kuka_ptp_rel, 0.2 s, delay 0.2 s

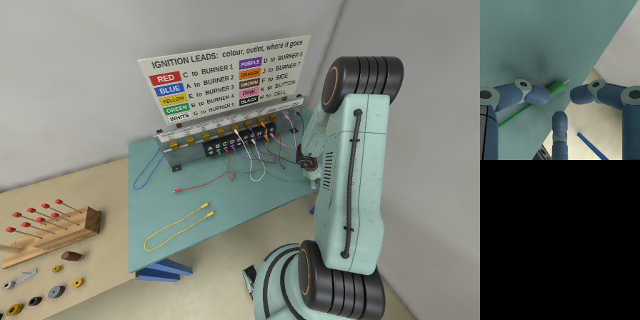R joints 32 39 123 94 -27 36, 288 -346 850, -13 -51 -85, -95 -19 25, 26, tips 0 -21 132, 18 10 133, -18 10 132. Torso joints 301. Base. Camera 40 180 1547, 57 -24 -78, -38 -92 0

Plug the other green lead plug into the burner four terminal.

PTP_REL {A1 0.01, A2 1.24, A3 -0.56, A4 -1.33, A5 0.01, A6 1.49}
GRIP(26.1)
